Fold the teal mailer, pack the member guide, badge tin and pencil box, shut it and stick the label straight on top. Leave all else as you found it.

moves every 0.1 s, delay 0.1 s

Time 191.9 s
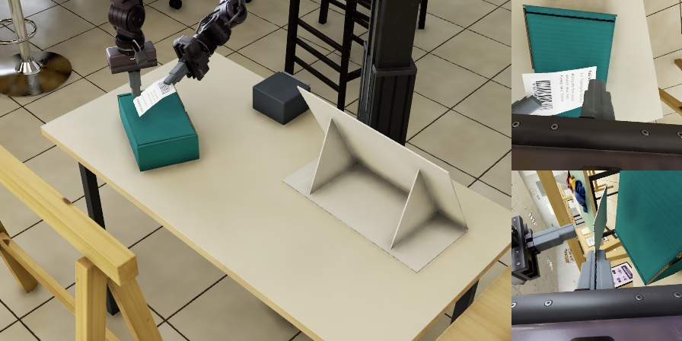C541 R438774652446525420529595510000e491714768 L421769636500600500406500466000e481669605

R501524502
R501523502
R502518501 L502500501
R502513501500501500500 L502505504
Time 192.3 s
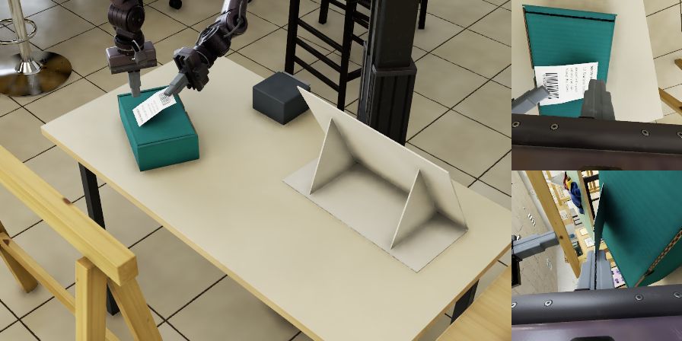C541 R438784653446525420529595510000e494718763 L421769636500600500406500466000e481670605

R503509502 L501513507
R503507502 L501523512
R503507502 L501530515
R503506501 L501533516
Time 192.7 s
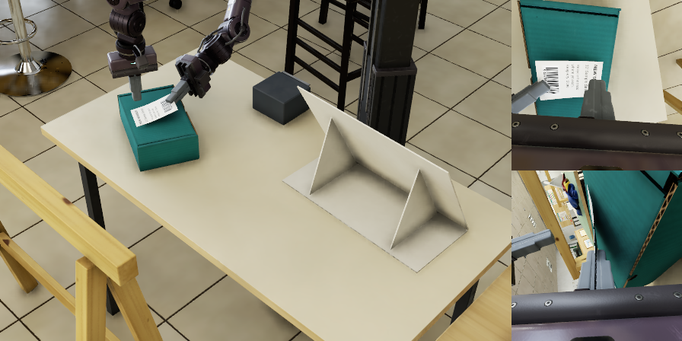C541 R439788653445525420529595510000e496720761 L421777640500600500406500466000e480675611

R502503501 L501531515
R501501501 L501524511
L501517506
R501499501 L502512502
